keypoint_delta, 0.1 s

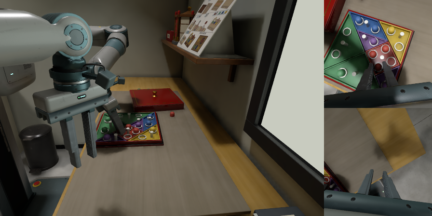R -169 278 343, 0 100 0, -55 0 -84, 31. L -162 398 675, 27 94 20, 60 0 -80, 31. Base. Camera 1247, 2 40 92, 100 -4 0

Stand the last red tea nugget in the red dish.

R500500500 L500490500 B500500500
